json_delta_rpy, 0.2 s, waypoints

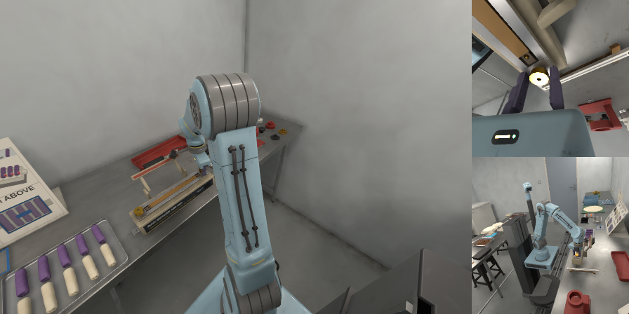R 463 -169 82, 0 -1 -100, 95 -32 0, 35. Base. Camera -1 121 550, 53 -58 -62, -74 -68 0

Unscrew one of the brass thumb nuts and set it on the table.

{"arm": {"position": {"x": -4.6, "y": -6.9, "z": 0.0}, "rotation": {"roll": 0.4, "pitch": -0.3, "yaw": -28.0}}}
